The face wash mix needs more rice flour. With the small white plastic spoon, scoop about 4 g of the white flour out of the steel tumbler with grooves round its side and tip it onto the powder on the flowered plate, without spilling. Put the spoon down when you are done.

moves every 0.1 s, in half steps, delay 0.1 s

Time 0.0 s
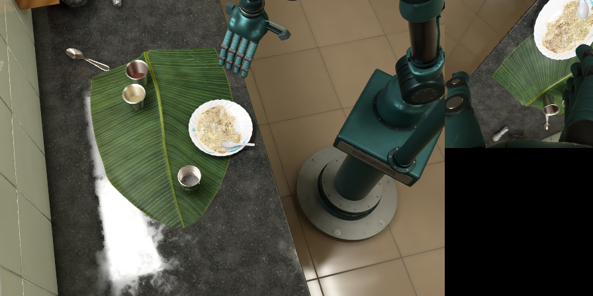C565 R524763447500600500448500415126t500424645i535574647m512574647r488574647l465574647

hold
Ri500503499l500503499
Ri500511495l500511495
Ri500520489l500520489
Ri500519489l500519489
Ri500516489l500516489
Ri500511491l500511491
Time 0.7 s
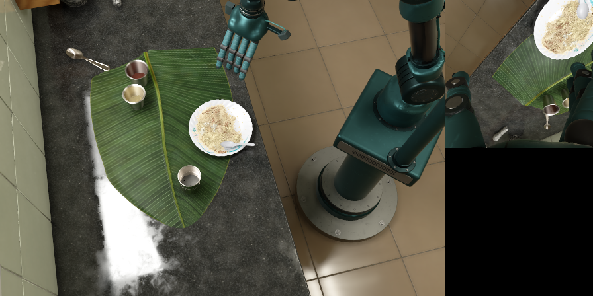C565 R524763447500600500448500415126t500424645i535591638m512574647r488574647l465591638

Ri500507494l500507494
hold
hold
R497508500499498502500t500504500m500496500r500496500
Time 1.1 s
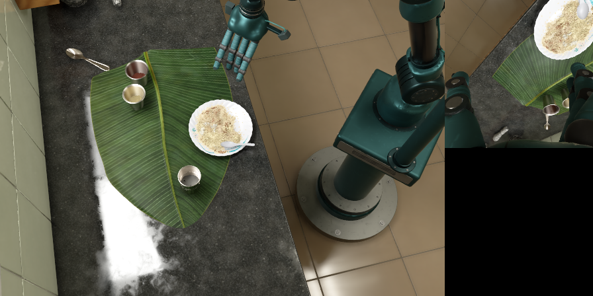C565 R524763447500600500448500415126t500424644i535602629m512574647r488574647l465602629

R493520499499496504500t500507500m500493500r500493500
R491530495498492506500t500510500m500491500r500491500
R492536491496490507500t500510499m500490499r500490499
R494538485495490509500t500509499m500490499r500490499
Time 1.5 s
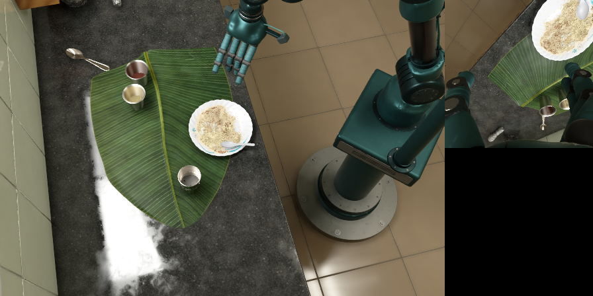C565 R522768446497600499451498413115t500432645i535602629m512565647r488565647l465602629

R499534476494490511500t500508500m500490500r500490500
R508528462491488514500t500507500m500490500r500490500
R516518453489488514500t500507499m500489500r500489500
R522506448488488511500t500507499m500489500r500489500
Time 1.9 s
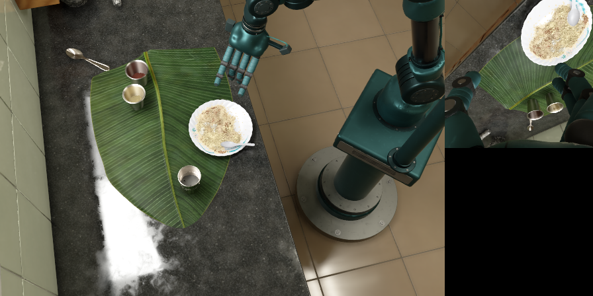C565 R523774440490599493459490410093t500440645i535602629m512552647r488552647l465602629

R525500448488490511500t500508499m500489500r500489500
R525496451485492511500t500509500m500488500r500488500
R525498451484492510500t500510500m500488500r500488500
R522502458484492510500t500510500m500488500r500488500
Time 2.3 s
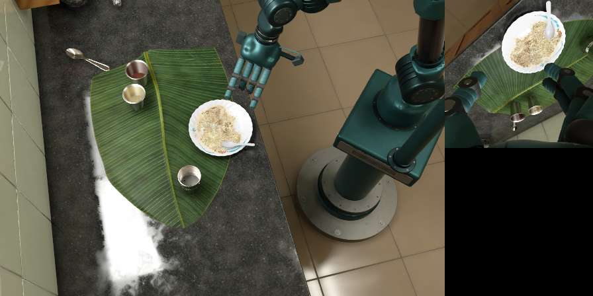C565 R528774428482597482467477409069t500449645i535602629m512536647r488536647l465602629

R517508464483494512500t500511500m500488500r500488500
R511516471481496510500t500510500m500488500r500488500
R509520474481496510500t500510500m500488500r500488500
R508522478481496510500t500511500m500493500r500493500
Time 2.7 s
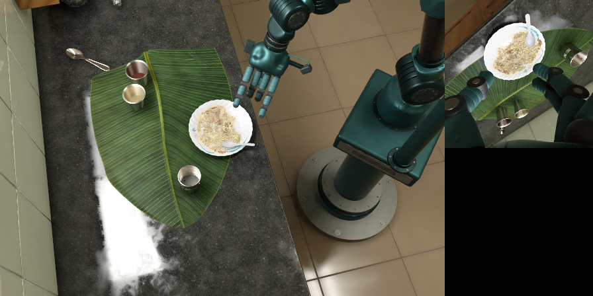C565 R531777421476592470472464411044t500460645i535602629m512522647r488522647l465602629

R507520480482498509500t500512500m500495500r500495500
R507522480482500509500t500512500m500496500r500496500
R505522481482500509500t500512500
R507522482481500507500t500513500
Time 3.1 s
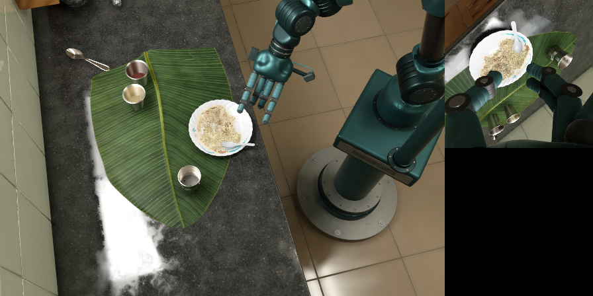C565 R532781417471587460475452416029t500470645i535602629m512517647r488517647l465602629

R506522484481502507500t500503499m500497499r500497499
R506522484481504507500t500510496i500497503m500491497r500491497l500497503
R504522485481504507500t500503500i500501500m500501500r500501500l500501500
R504522485481504507500t500504501m500503501r500503501
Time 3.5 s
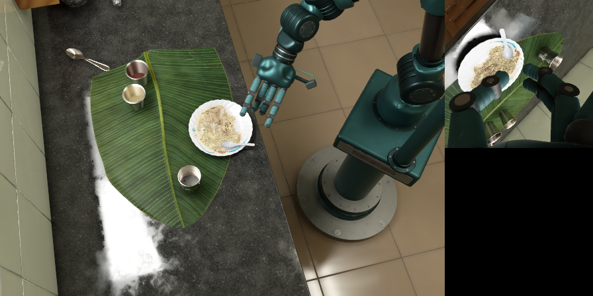C565 R533785413466579449477440423014t500479643i535601630m512511645r488511645l465601630

R505520488481506507500t500502501
R505520488481506507500t500505499i500499501m500496499r500496499l500499501
R506522489482506506500t500511495i500497503m500490496r500490496l500497503
R505522491482508506500t500501500i500502498m500501500r500501500l500501498
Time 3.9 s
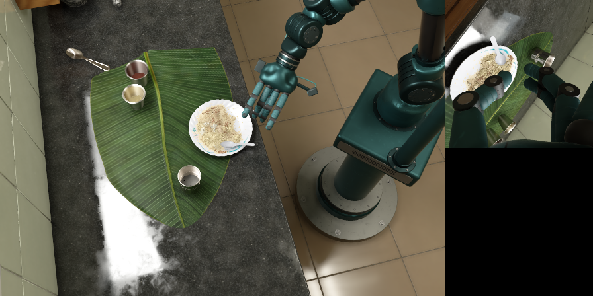C565 R534789411460570440477429433012t500482644i535601631m512513646r488513646l465601631

R502522491482510506500i500502498l500502498
R502520491482510506500
R504522493482510503500m500503501r500503501
R504522493482510503500
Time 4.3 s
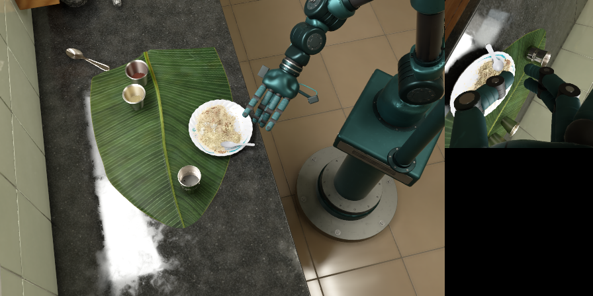C565 R534794409453560435476421444013t500484644i535602629m512515646r488515646l465603629

R504522493483510504500
R504522493483510504500
R502520494483510504500
R501516496487510503500
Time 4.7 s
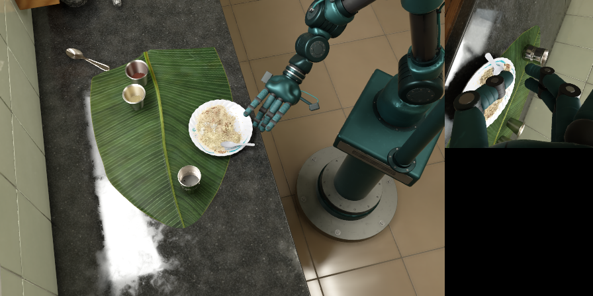C565 R535798407447551432474414456014t500483644i535603629m512515646r488515646l465603629

R501508498
hold
hold
R500502500
R497514497500498500500
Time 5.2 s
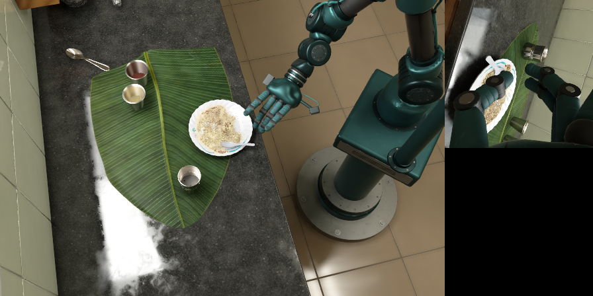C565 R535799407444547432473412461014t500483644i535603629m512515646r488515646l465603629

R494530498
R490540497
R490542497500498500500
R491542495
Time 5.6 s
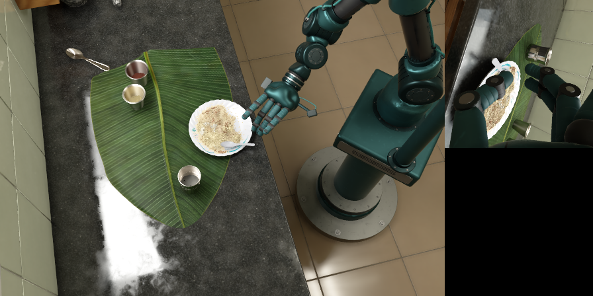C565 R534804406445547431474412460014t500483644i535603629m512515646r488515646l465603629

R491540495
R491534492
R492526491
R493516486
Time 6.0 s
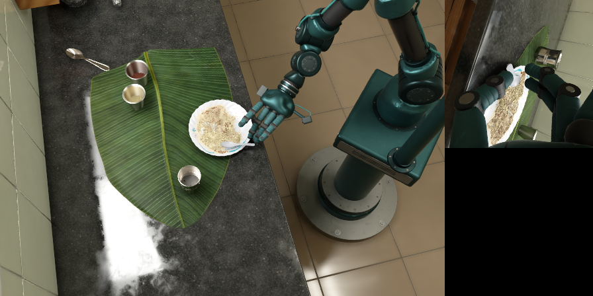C565 R532813405446547431474412460014t500483644i535603629m512515646r488515646l465603629

R496506483
R497500482
R497498485
R499498486
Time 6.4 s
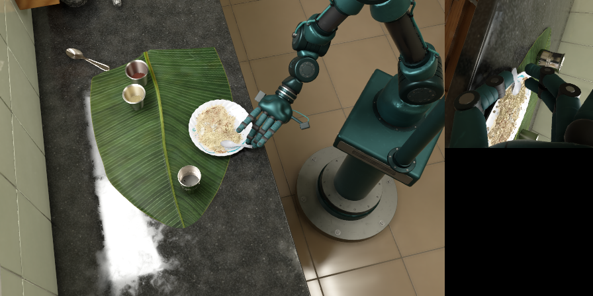C565 R531814402446547431474412460014t500483644i535603629m512515646r488515646l465603629

R497500487
R496500489
R496502489
R496506492
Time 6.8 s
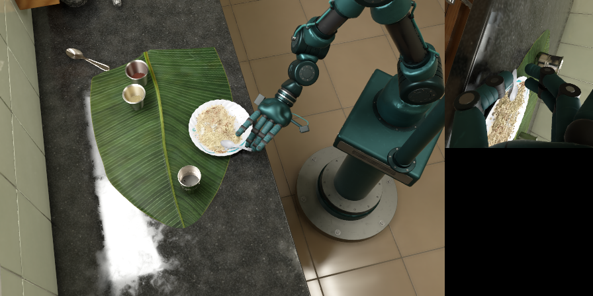C565 R530814399445547431474412460014t500483644i535603629m512515646r488515646l465603629

R494512498
R491510498
R490508497
R491504498
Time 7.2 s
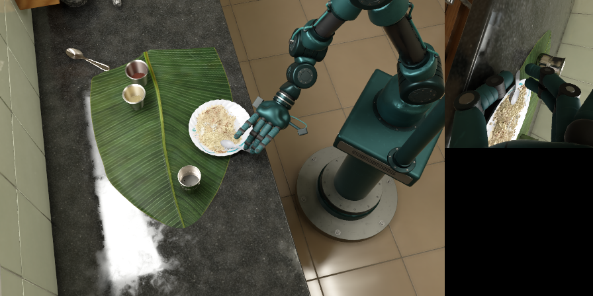C565 R529816398446547431474412460014t500483644i535603629m512515646r488515646l465603629

R492504501
Rt500502500m500497500r500497500
Rt500504500m500496500r500496500
Rm500496500r500496500
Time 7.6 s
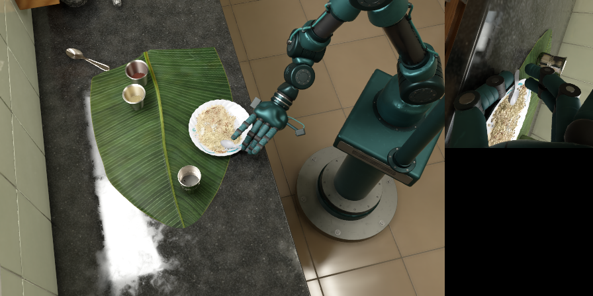C565 R528816398446548431473412460013t500484644i535603629m512515646r488515646l465603629

Rt500504500m500496500r500496500
Rt500504500m500496500r500496500
Rm500495500r500495500
Rt500504500m500495500r500495500
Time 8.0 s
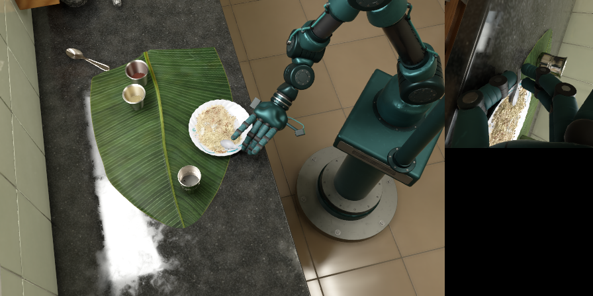C565 R528816398446548431474412460004t500488644i535603629m512510646r488510646l465603629

Rm500495500r500495500
Rt500503499m500497499r500497499
Rt500511494i500495504m500491495r500491495l500495504
Rt500520489i500494505m500485491r500484491l500494505
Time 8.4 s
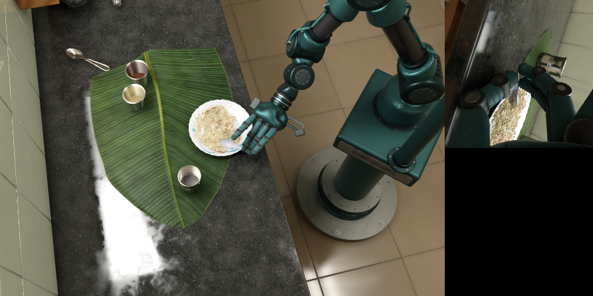C565 R528816398446547431474412460000t500489644i535603629m512506647r488507647l465603629

Rt500522487i500494505m500483490r500482490l500494505
Ri500494505m500483491l500494505
Ri500494505l500494505
Ri500493505l500493505
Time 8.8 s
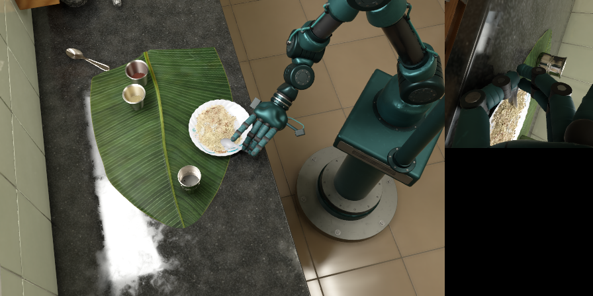C565 R528816398445547431474412460000t500491643i535596635m512505646r488505646l465596635

Rt500520489i500493504l500493504
hold
Ri500495503l500494504
R500498500i500493504l500493504
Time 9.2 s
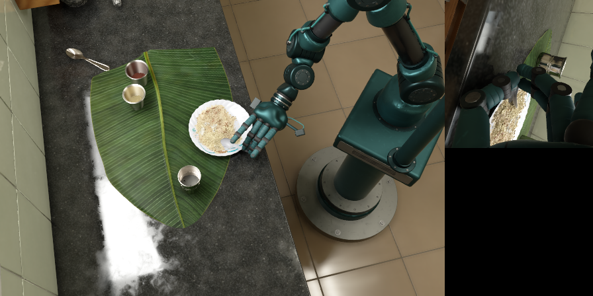C565 R528816398446547431474412460000t500491643i535587640m512505646r488505646l465588640

R501494498
R504484495l500497501
R505476494i500497501l500498501
R502460494504498498500l500497501
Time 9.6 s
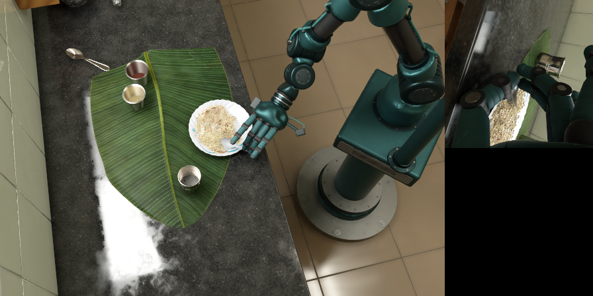C565 R528815398445547431474412460000t500491643i535581644m512505646r488505646l465581644

R498444493508498494500
R492424488506502487500i500498501
R484414479500504482500
R476418472488508480500
